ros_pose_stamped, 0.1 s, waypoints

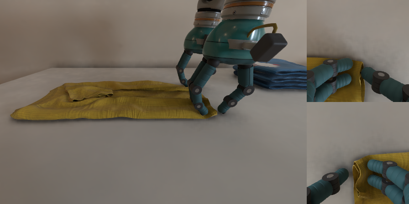R 406 -122 818, 1 5 -100, 1 100 6, 25, tips 0 -21 145, 12 21 146, -12 21 146. L 551 -120 816, 3 6 -100, -1 -100 -6, 12, tips 0 13 141, 12 -15 144, -12 -16 144. Base. Head 0 29. Camera 187 0 946, 88 0 -48, 0 -100 0
right_pose: {position: {x: 0.4055, y: -0.1218, z: 0.8181}, orientation: {x: 0.005, y: 1.000, z: 0.028, w: 0.006}}
right_gripper: {position: 0.0250}
right_thumb: {thumb_x: 0.0000, thumb_y: -0.0212, thumb_z: 0.1446}
right_index: {index_x: 0.0115, index_y: 0.0211, index_z: 0.1456}
right_middle: {middle_x: -0.0115, middle_y: 0.0207, middle_z: 0.1459}
left_pose: {position: {x: 0.5514, y: -0.1200, z: 0.8162}, orientation: {x: -0.999, y: 0.003, z: -0.016, w: 0.030}}
left_gripper: {position: 0.0119}
left_thumb: {thumb_x: 0.0000, thumb_y: 0.0134, thumb_z: 0.1415}
left_index: {index_x: 0.0115, index_y: -0.0150, index_z: 0.1442}
left_middle: {middle_x: -0.0115, middle_y: -0.0162, middle_z: 0.1438}
base: {forward: 0.0000, left: 0.0000, turn_left: 0.000}
head: {pan: 0.000, tilt: 0.498}

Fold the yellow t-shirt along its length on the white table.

right_pose: {position: {x: 0.4055, y: -0.1218, z: 0.8141}, orientation: {x: 0.006, y: 1.000, z: 0.026, w: 0.005}}
right_gripper: {position: 0.0198}
right_thumb: {thumb_x: 0.0000, thumb_y: -0.0182, thumb_z: 0.1456}
right_index: {index_x: 0.0115, index_y: 0.0186, index_z: 0.1467}
right_middle: {middle_x: -0.0115, middle_y: 0.0184, middle_z: 0.1469}
left_pose: {position: {x: 0.5514, y: -0.1200, z: 0.8142}, orientation: {x: -0.999, y: 0.003, z: -0.016, w: 0.029}}
left_gripper: {position: 0.0106}
left_thumb: {thumb_x: 0.0000, thumb_y: 0.0164, thumb_z: 0.1455}
left_index: {index_x: 0.0115, index_y: -0.0150, index_z: 0.1462}
left_middle: {middle_x: -0.0115, middle_y: -0.0172, middle_z: 0.1468}
base: {forward: 0.0000, left: -0.0001, turn_left: 0.000}
head: {pan: 0.002, tilt: 0.493}
